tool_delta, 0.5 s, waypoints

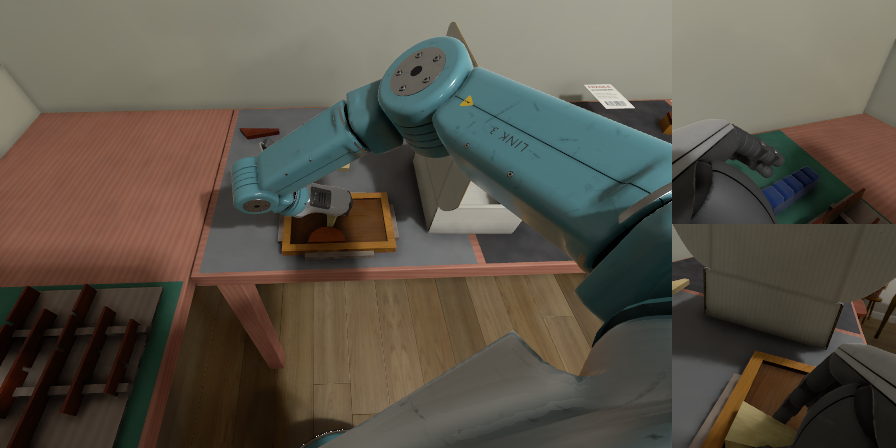R -6 517 438, 6 87 48, 99 -1 -11, 13, tips 18 27 125, 15 66 126, 7 43 67. L -507 394 -10, 25 57 78, 95 0 -31, 96, tips 15 12 123, 21 -106 124, 4 -106 125. Base. Head -27 53. Camera 553, 0 79 61, 100 0 0

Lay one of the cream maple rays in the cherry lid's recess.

R497499507500510500487t500504499i501495499m500500500 L500500500 B500500500
